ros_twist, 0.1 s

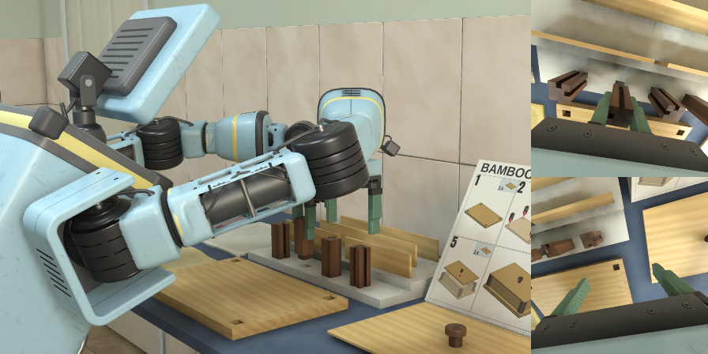R 588 -186 169, 0 0 -100, 0 -100 0, 110. L 651 45 93, 1 -1 -100, 0 -100 1, 30. Base. Camera -349 -1274 503, 56 81 -17, 82 -57 -2

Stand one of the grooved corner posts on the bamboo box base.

right_twist: {linear: {x: 0.000, y: 0.000, z: 0.000}, angular: {x: 0.00, y: 0.00, z: 0.00}}
right_gripper: {position: 0.110}
left_twist: {linear: {x: -0.101, y: 0.045, z: 0.057}, angular: {x: -0.01, y: -0.02, z: -0.49}}
left_gripper: {position: 0.000}
cmd_vel: {linear: {x: 0.000, y: 0.000}, angular: {z: 0.00}}
